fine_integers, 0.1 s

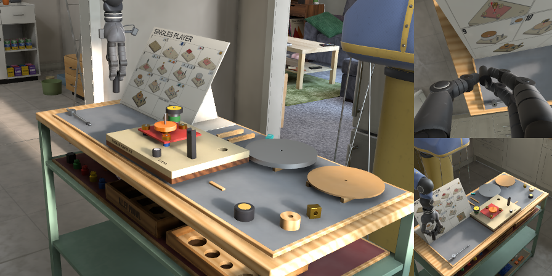R 689 -713 128, 0 0 -100, 26 97 0, 11, tips 0 -17 175, 15 19 178, -15 14 176. Base. Camera 1512 808 500, -60 -73 -33, -78 62 3
68883,-71260,12758,4128,31123,-25,1091,0,-1714,17530,1517,1861,17786,-1517,1393,17650,0,0,0

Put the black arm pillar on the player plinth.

69153,-67004,15600,4130,31178,-41,31,0,-14,16830,1517,61,17086,-1517,293,17250,-3,-3,0
